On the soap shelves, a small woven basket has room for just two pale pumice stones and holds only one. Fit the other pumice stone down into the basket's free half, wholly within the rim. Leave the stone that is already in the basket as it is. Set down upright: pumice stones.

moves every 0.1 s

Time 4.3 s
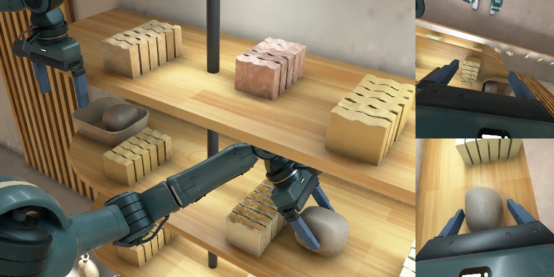C533 R559663412557576468451500413096e462644401 L423613459499600500417500556110e350568474

R500500500500499500460
R500500500500500500460
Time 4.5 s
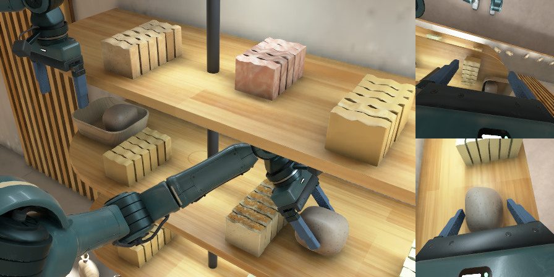C533 R559663412557576468451500413091e462644401 L423613459499600500417500556110e350568474

R500501500500500500460
R500500500500500500460
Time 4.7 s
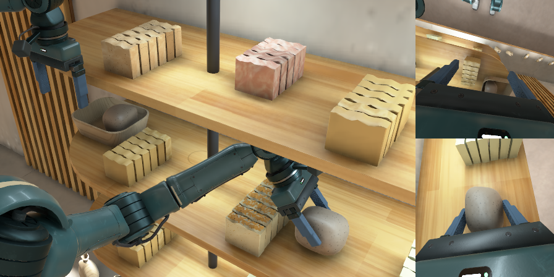C533 R559663412557576468451500413073e462644401 L423613459499600500417500556110e350568474

R500500500500500500460
R500500500500500500460
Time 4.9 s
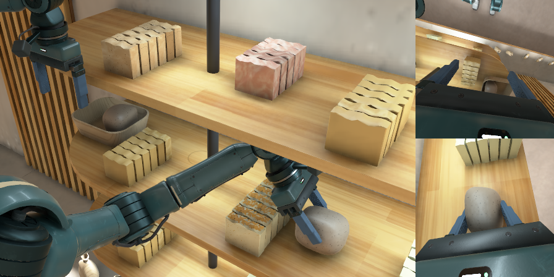C533 R559663412557576468451500413065e462644401 L423613459499600500417500556110e350568474

R500501501500500500490
R500501500500500500490
R500501500500500500490
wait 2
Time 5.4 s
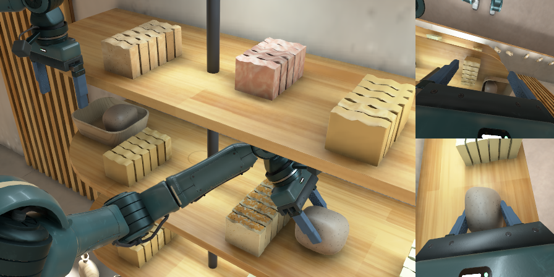C533 R559662412557576468451500413064e462644401 L423613459499600500417500556110e350568474

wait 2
R501498499499500499500
R502494498498499496500e501507495
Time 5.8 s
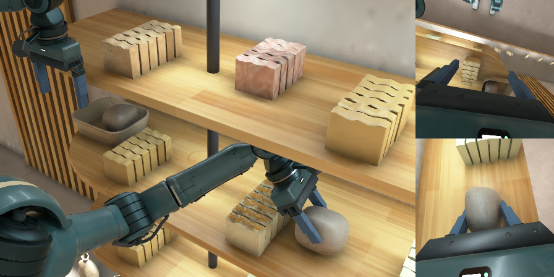C533 R559662412557575467451500413064e462644401 L423613459499600500417500556110e350568474

R503488497497499493500e501512491
R502485496496499491500e499512491
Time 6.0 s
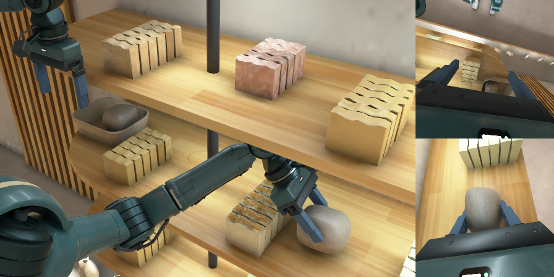C533 R560660411561572466452500412064e462647399 L423613459499600500417500556110e350568474

R500482495494498489500e497514490
R498481495494498487500e495518487
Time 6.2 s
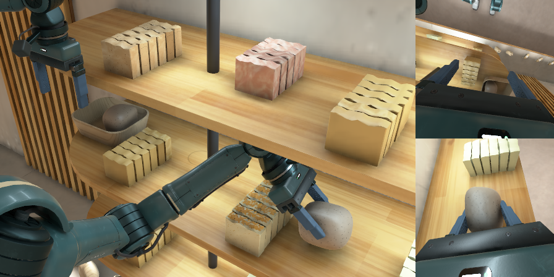C533 R560656410567565465453501412064e462650397 L423613459499600500417500556110e350567474

R495480496494497486500e492520486
R492481498495497486500e491519485
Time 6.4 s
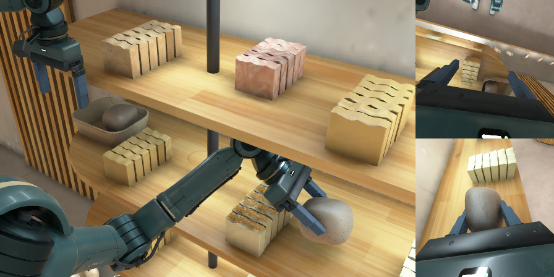C533 R559652409574556464455502411064e460654394 L423613459499600500417500556110e350568474

R491485500497497488500e493517486
R492489501498498491500e495513488
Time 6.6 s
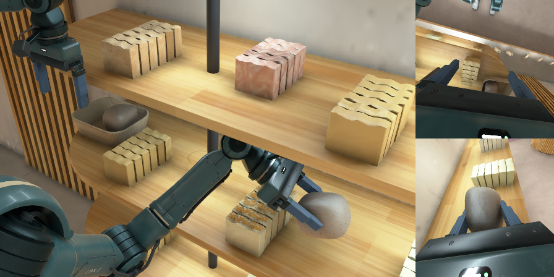C533 R557649409580548464457504410064e459658391 L423613459499600500417500556110e350568474

R495494501499499495500e498507493
hold
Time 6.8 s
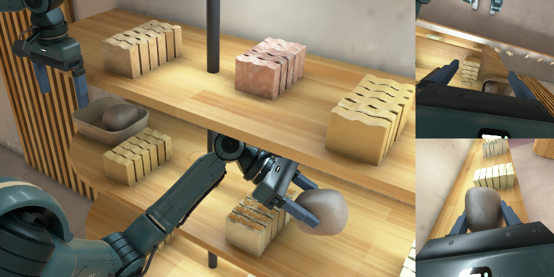C533 R556647410582545465458505409064e458659389 L423613459499600500417500556110e350568474

hold
hold
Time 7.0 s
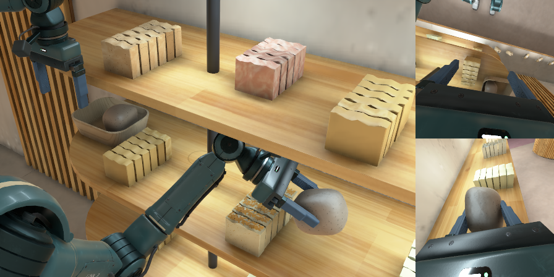C533 R556647410582544465458505409064e458659389 L423613459499600500417500556110e350568474

R495496503499498496500
R489491507498496492500
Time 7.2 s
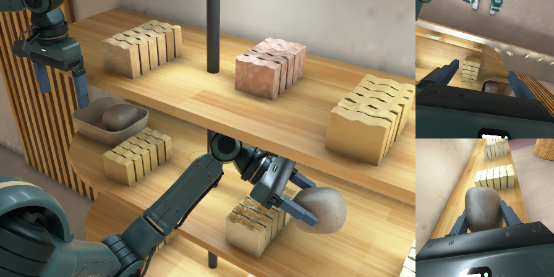C533 R554646411585541466460506408064e457660389 L424613459499600500417500556110e350568474

R482487512498495488500e492515484
R477484516498494485500e493517480
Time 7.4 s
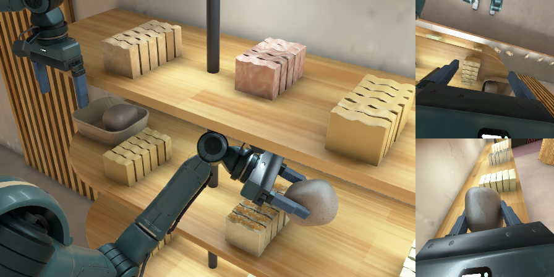C533 R550643413590532469465509407064e455663386 L423613459499600500417500556110e350568474

R469486522498493486500e485514484
R462488527499492489500e485511488
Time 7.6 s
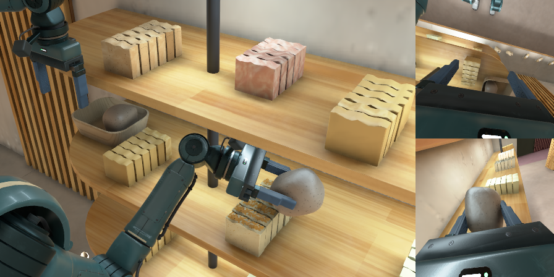C533 R543640418594523474471511405064e453666382 L424613459499600500417500556110e350568474

R457492531499491493500e488509490
R457497532500490497500e492506493
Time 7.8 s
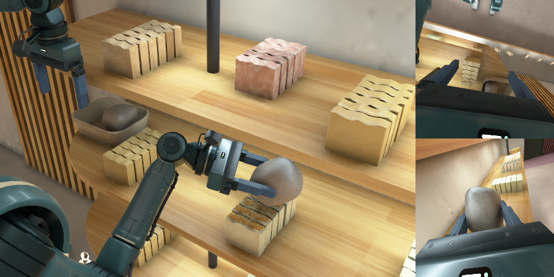C533 R533639425596518481478511403064e450668380 L423613459499600500417500556110e350568474

R458502533500489502500e494503497
R459506533500488507500e497501499
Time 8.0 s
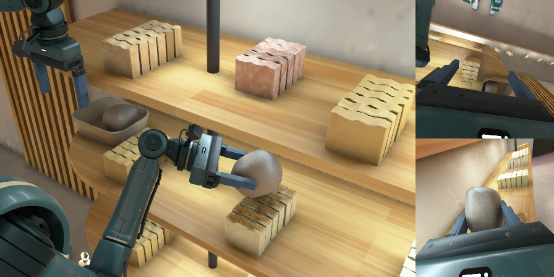C533 R524640432597521489486511402064e449669379 L423613459499600500417500556110e350568474

R465511528500488511500e498500501
R472513522500488513500e501499501
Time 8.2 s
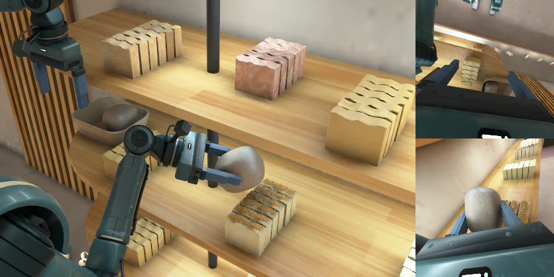C533 R516642437596529497494510401064e448669379 L423613459499600500417500556110e350568474

R478514515499489515500e499499501
R482513510499490516500e499499501
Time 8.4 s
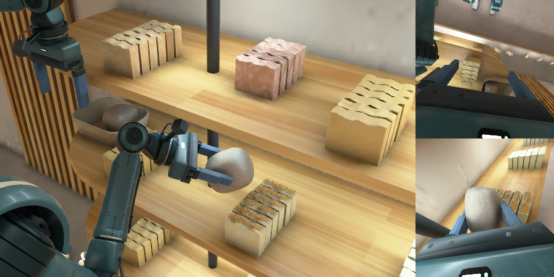C533 R512645440592540505501509400064e448669379 L423613459499600500417500556110e350567474

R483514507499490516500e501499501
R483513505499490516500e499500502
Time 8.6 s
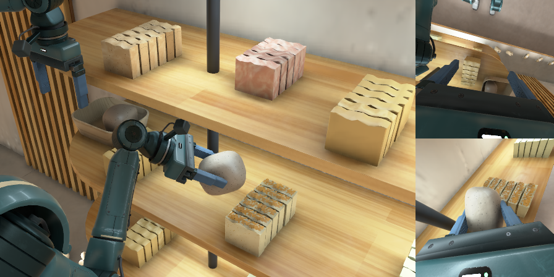C533 R509647441587548509506508401064e448669379 L423613459499600500417500556110e350567474

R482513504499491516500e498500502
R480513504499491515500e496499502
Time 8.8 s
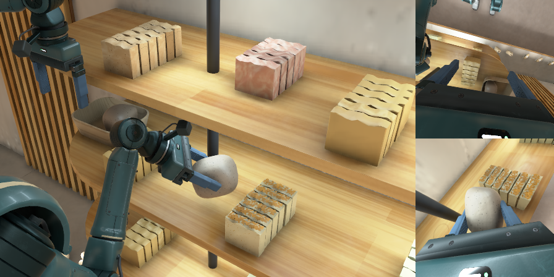C533 R504651442578560516513509401064e447669380 L423613459499600500417500556110e350568474

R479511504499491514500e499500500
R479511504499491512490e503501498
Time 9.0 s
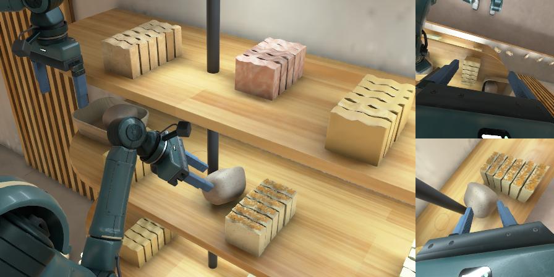C533 R500653443571567521519509402054e447669380 L423613459499600500417500556110e350568474

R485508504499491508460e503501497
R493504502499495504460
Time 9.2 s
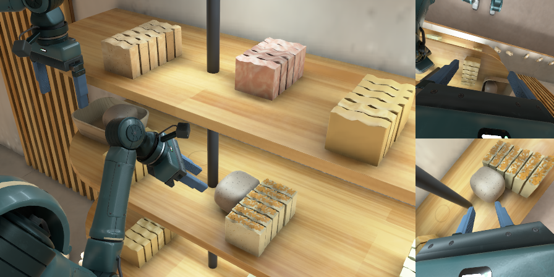C533 R497654444567570524524510403045e448669379 L423613459499600500417500556110e350568474

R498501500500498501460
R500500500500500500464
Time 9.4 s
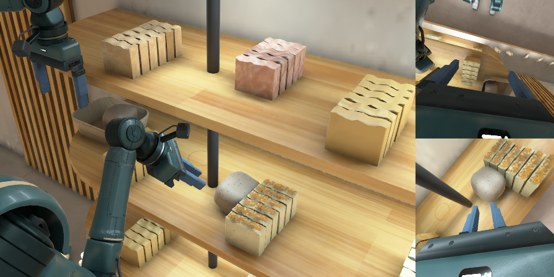C533 R497655444566571525526510404022e448669379 L423613459499600500417500556110e350568474

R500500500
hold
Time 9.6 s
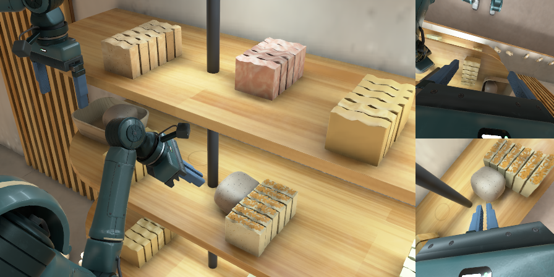C533 R497655444566571524525509404004e448669379 L423613459499600500417500556110e350568474

hold
R501499501503498495540
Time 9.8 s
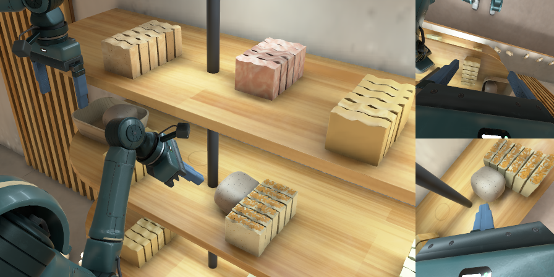C533 R497654444566571525526510404000e448669379 L423613459499600500417500556110e350568474

R502499503505495490540
R502498504508492485540
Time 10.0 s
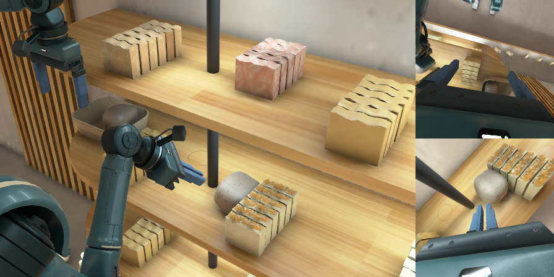C533 R497654444571563531531512406012e448671376 L423613459499600500417500556110e350568474

R501496505510490482540
R499495505512488479540e512515456
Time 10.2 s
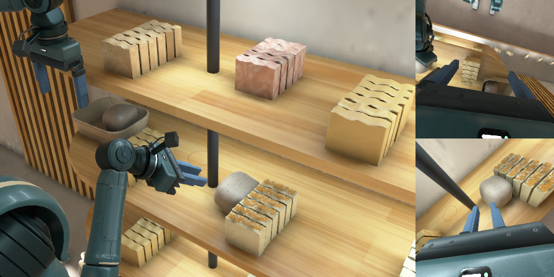C533 R497654445575553539538514408025e449674368 L423613459499600500417500556110e350568474

R498494506512487478540e517512453
R499494506512485478540
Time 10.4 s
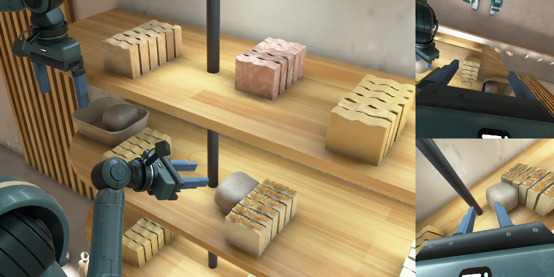C533 R496652447578532553552515416048e452677358 L423613459499600500417500556110e350568474

R499494506512484478540
R499494505511483479540
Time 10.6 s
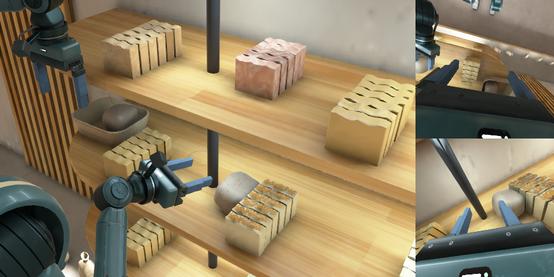C533 R496651448575515565564513424066e457678349 L423613459499600500417500556110e350568474

R498493505510481480540
R499493505509480481540
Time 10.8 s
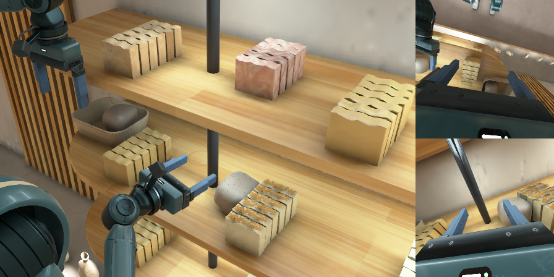C533 R496649449568503573572510432079e462677340 L423613459499600500417500556110e350568474

R499494504507478482500
R499494504504477483500
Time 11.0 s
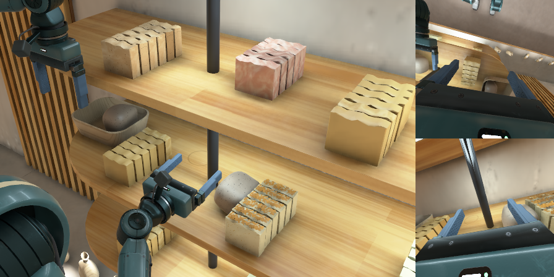C533 R495648450552488585585500448102e469674332 L423613459499600500417500556110e350568474

R499493503502476484500
R500493503499475485500
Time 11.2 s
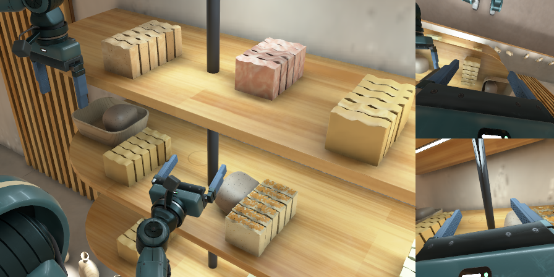C533 R495647450534483593593490464110e475670327 L423613459499600500417500556110e350568474

R500494503496474486500
R501496503492475488500
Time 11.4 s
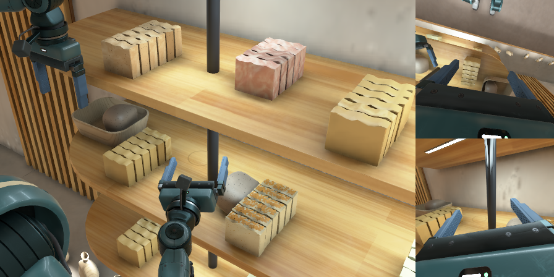C533 R495646451514484598596480483110e483665323 L423613459499600500417500556110e350568474

R502498503489476489500
R504500503486476490500
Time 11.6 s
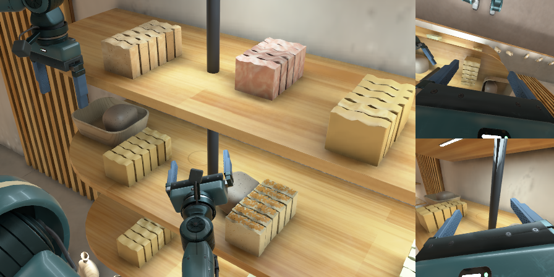C533 R496646452495492600596471502110e494655322 L423613459499600500417500556110e350568474

R506502503484478491500
R509505501481480491500e536447510
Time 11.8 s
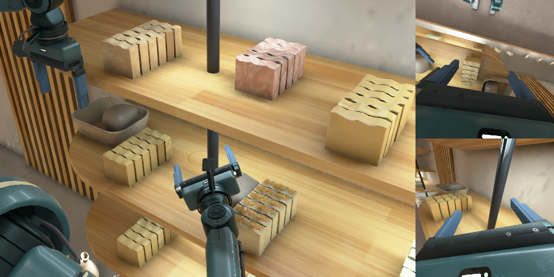C533 R497646452480506598592466521110e504643323 L423613459499600500417500556110e350568474

R512509499479482492500e527455513
R513514499477484492500
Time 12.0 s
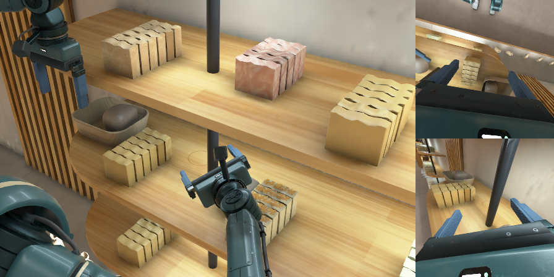C533 R500649452469523592586465538110e510633326 L423613459499600500417500556110e350568474

R513515499477486492500
R513515499478489493500
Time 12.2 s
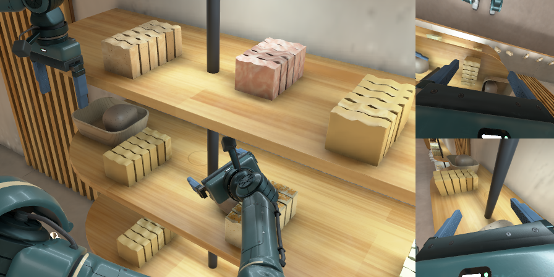C533 R503652452462540584579468551110e513628330 L423613459499600500417500556110e350568474

R511514498480492494500
R508511498484494495500
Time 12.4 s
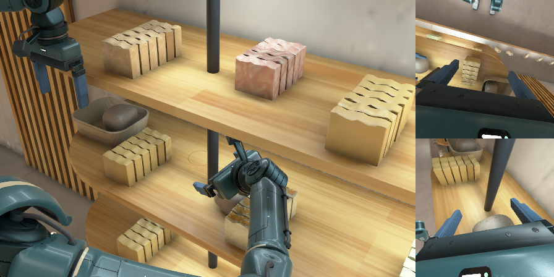C533 R506655451460552575575472560110e514625335 L423613459499600500417500556110e350568474

R506507498489496497500
R503504499495498498500
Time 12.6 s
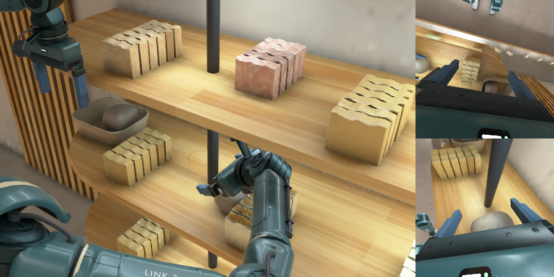C533 R507656451459557571573474563110e515623338 L423613459499600500417500556110e350568474

R501501500498499499500
hold
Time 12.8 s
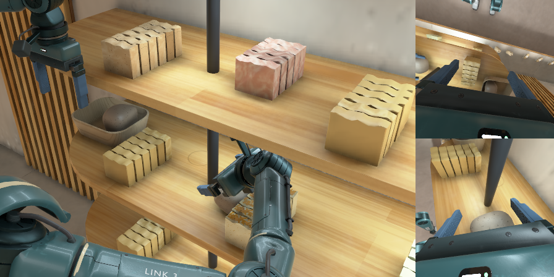C533 R507656451459559570573475564110e515623339 L423613459499600500417500556110e350568474

hold
R501504500497499499500
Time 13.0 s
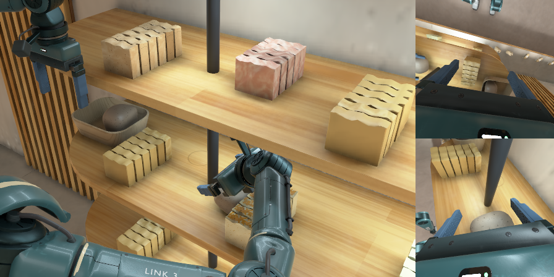C533 R507656451459559570573475564110e515623339 L423613459499600500417500556110e350568474

R503508499493498498500
R506511498489497496500
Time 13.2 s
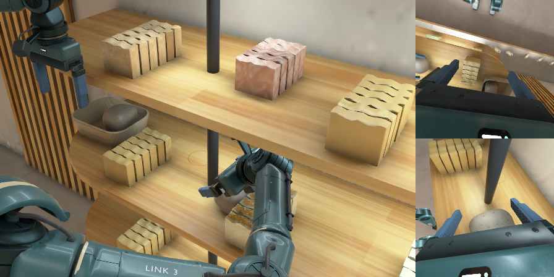C533 R508658450459565565571478567110e515622341 L423613459499600500417500556110e350568474

R509512497487496495500
R510512497486496495500
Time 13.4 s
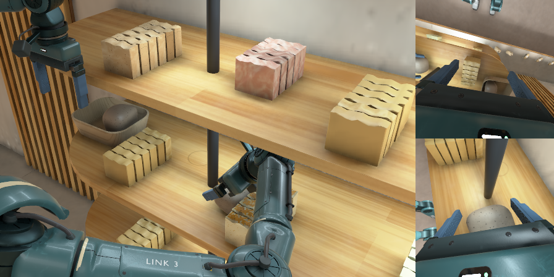C533 R510661450460572556568482571110e515621345 L423613459499600500417500556110e350568474

R508511497487497496500
R507511497489497496500
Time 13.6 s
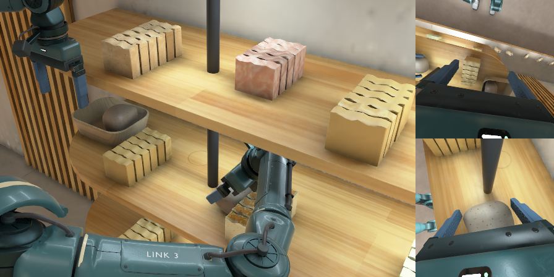C533 R512663449461578549566487574110e515620349 L423613459499600500417500556110e350568474

R506511497490497497500
R505510498491498497500
